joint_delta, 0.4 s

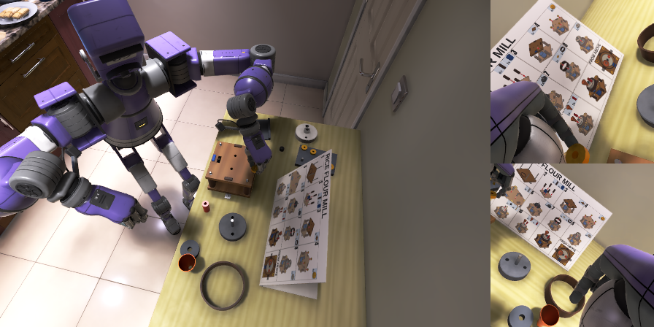R joints 137 69 -79 114 102 -77 12, 458 -216 1162, 0 0 -100, 80 61 0, 28, tips 15 17 124, 15 76 125, 6 44 74, -10 40 66. L joints 116 60 -81 123 63 -77 58, 504 178 1028, 0 0 -100, -99 12 0, 10, tips 15 -29 124, 15 -62 125, 6 -45 63, -11 -43 55. Torso joints 421. Base. Camera 831 -182 1786, -40 38 -83, 67 74 1

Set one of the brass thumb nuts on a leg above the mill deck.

Rt500500500m500500500r500500500 L466477484520447502549490t501488496i502511497m500500500r500500500
